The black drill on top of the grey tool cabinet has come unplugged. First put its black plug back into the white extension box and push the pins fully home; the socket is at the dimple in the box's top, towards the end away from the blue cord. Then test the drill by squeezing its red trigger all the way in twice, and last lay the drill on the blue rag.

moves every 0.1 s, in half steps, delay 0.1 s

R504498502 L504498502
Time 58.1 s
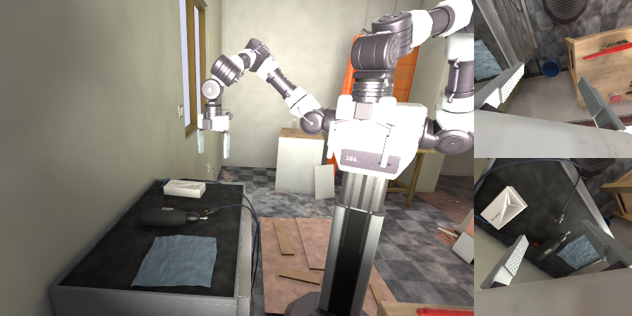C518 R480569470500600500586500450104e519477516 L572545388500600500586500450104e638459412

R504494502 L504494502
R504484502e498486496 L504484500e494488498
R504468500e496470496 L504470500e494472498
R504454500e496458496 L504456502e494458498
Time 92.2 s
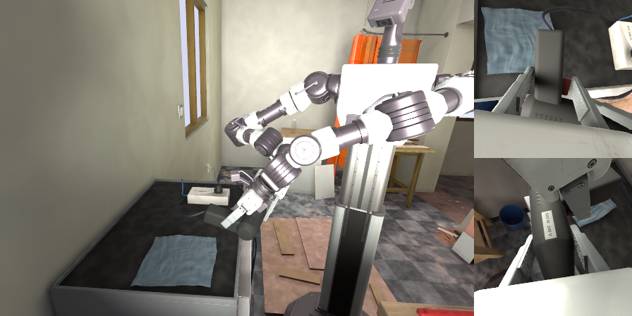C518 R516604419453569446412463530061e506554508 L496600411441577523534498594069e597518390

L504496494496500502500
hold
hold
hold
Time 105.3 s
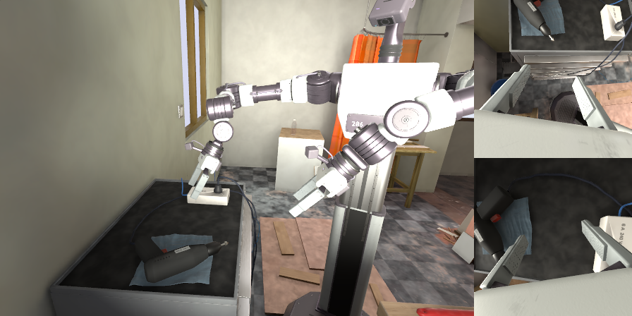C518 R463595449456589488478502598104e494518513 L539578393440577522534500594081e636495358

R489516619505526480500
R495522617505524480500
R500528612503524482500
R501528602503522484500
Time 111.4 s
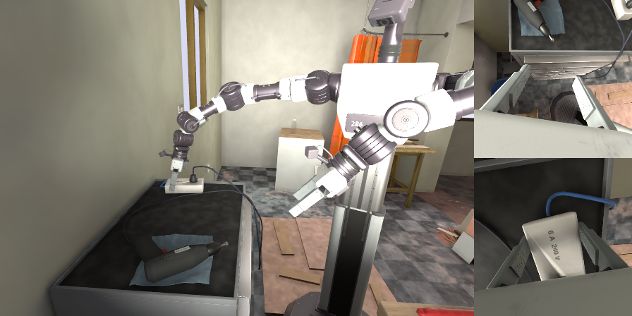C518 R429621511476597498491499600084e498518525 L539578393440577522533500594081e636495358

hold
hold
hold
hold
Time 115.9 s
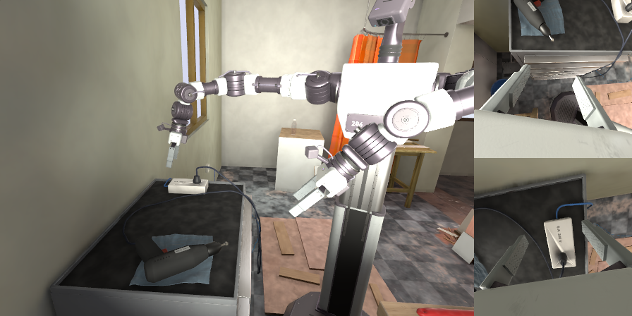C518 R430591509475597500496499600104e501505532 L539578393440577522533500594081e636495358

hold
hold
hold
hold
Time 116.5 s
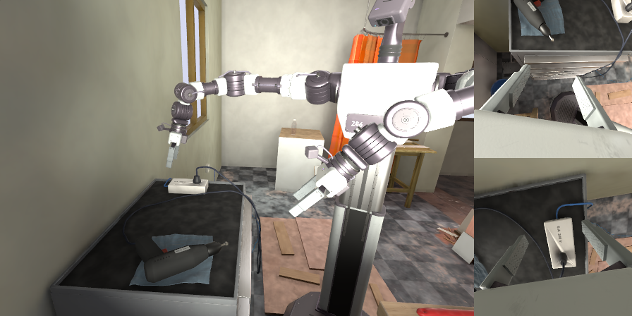C518 R430591509476597500496499600104e501505532 L539578393440577522534500594081e636495358

done
